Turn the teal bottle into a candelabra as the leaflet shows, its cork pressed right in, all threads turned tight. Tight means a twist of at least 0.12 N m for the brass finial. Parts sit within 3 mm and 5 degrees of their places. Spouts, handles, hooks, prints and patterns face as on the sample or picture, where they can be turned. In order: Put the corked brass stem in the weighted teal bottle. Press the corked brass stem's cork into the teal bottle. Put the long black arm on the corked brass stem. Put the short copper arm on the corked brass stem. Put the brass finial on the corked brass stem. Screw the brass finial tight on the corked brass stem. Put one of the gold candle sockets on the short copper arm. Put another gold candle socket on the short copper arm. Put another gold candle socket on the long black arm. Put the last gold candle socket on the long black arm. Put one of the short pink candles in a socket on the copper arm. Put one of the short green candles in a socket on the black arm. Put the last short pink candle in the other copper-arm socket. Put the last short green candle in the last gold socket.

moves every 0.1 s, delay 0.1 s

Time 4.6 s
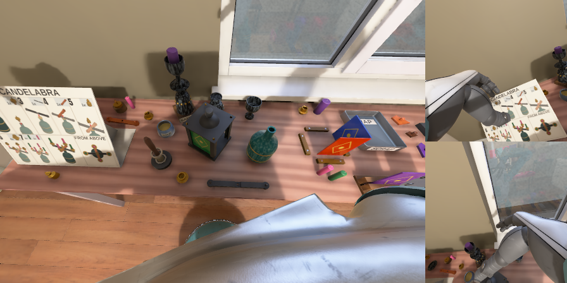C558 R522501329426566512533520592096t515488623i521606624m504606625e610481262 L387531283514594530520527406050t515486625i521421625m504420625e375529183 E481559

L496510513496514514500
L496510512496514514500
L496511512495514514500
L496511512495514514500
L496511513495514514500
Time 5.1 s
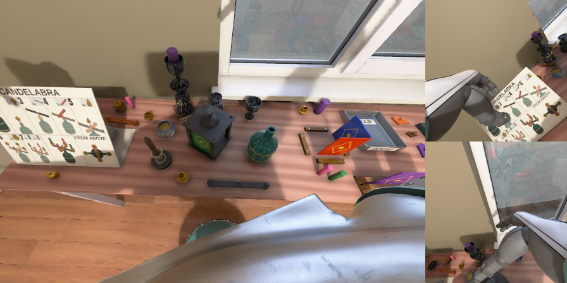C558 R522501329426566512533520592096t515488623i521606624m504606625e610481262 L384537289496598520489519403050t515486625i521421625m504420625e372536199 E481559

L496511512495514514500
L496511512495513513500e500503519
L497510511496513513500
L497509510496512512500
L498507508497509509500
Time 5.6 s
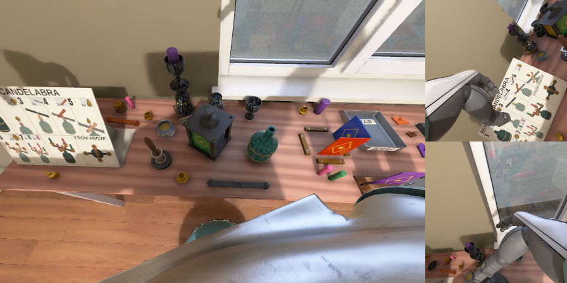C558 R522501329426566512533520592096t515488623i521606624m504606625e610481262 L381542295477596515462506408050t515486625i521421625m504420625e371539210 E481559

L498505505498506506500
L499502502
hold
hold
hold
L500500500 B501505497
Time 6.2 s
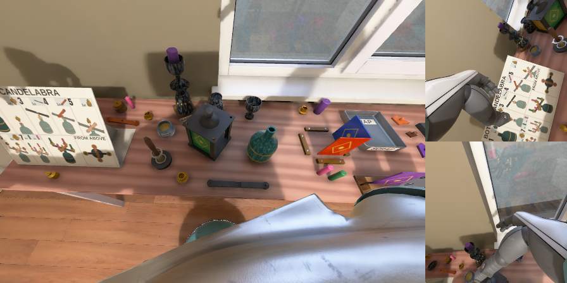C558 R522501329426566512533520592096t515488623i521606624m504606625e610481262 L380544297471595515455500411050t515486625i521421625m504420625e372540214 E481559

B503514493
L498501500500500500500 B506523489
B508531486
B510539482
B513546478
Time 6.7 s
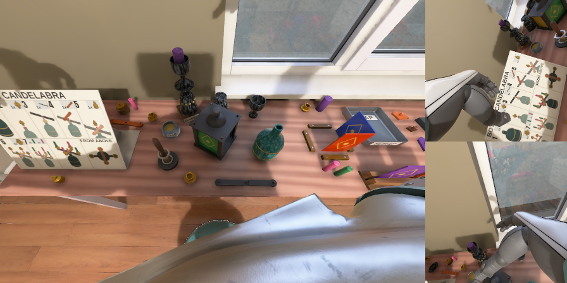C558 R522501329425565512533520592096t515488623i521606624m504606625e612481263 L380544297471595515455500411050t515486625i521421625m504420625e373540213 E481559

B515552474
B516557472
B516561470
B517564469
B518565468
